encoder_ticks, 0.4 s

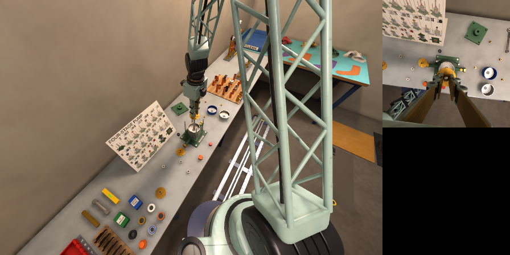R joints -15 39 121 0 20 -40, 651 162 1083, -1 0 -100, 81 -58 -1, 18. Torso joints 342. Base. Head -2 55. Camera 53 207 1761, 58 -2 -82, -4 -100 0
1882,2489,3428,2051,2278,1591,18,342,0,0,2048,2023,2671

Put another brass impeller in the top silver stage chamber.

1880,2496,3433,2042,2263,1600,0,343,0,0,2048,2024,2671
